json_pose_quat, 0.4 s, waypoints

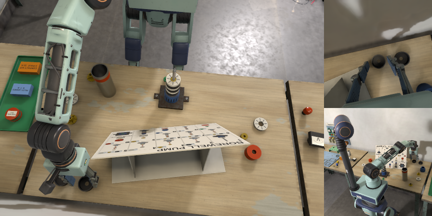R 767 -163 48, 27 1 -96, 4 -100 0, 65. Base. Camera 799 93 784, -40 -3 -92, -10 99 1
{"arm": {"position": [0.767, -0.163, 0.048], "rotation": [0.004, -0.991, -0.020, -0.136], "gripper": 0.065}, "base": [0.000, 0.000, 0.000]}

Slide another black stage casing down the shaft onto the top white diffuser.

{"arm": {"position": [0.767, -0.163, 0.030], "rotation": [0.003, -0.990, -0.020, -0.137]}}
